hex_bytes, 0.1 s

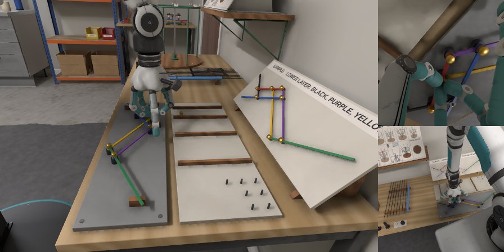R -96 298 578, 0 100 0, -100 0 8, 6, tips 0 -10 131, 101 -33 138, 7 9 131, -7 9 131, -102 -33 138. Camera 320, 2 49 87, 100 -4 0

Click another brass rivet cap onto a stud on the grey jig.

7FE7F97C1800800800FCF800800800800800800800800800800800800800800800
